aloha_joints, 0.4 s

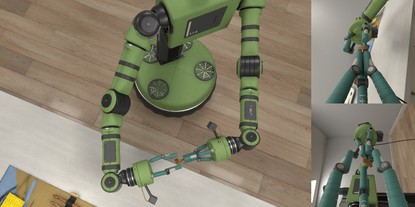R joints 61 46 -34 39 144 -102 155, 558 -301 163, 11 99 3, 49 -2 -87, 42. L joints 66 -19 -26 33 -79 66 -110, 556 -260 155, -11 -99 -3, -86 11 -50, 2. Torso joints 534. Camera 559 -385 1105, -23 10 -97, 38 92 1
[1.145, -0.333, -0.462, 0.576, -1.382, 1.155, -1.921, 0.02, 1.061, 0.799, -0.588, 0.679, 2.510, -1.780, 2.709, 0.41, 0.534]

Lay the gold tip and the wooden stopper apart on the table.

[1.145, -0.333, -0.462, 0.578, -1.382, 1.155, -1.920, 0.00, 1.063, 0.798, -0.589, 0.675, 2.508, -1.783, 2.707, 0.41, 0.534]
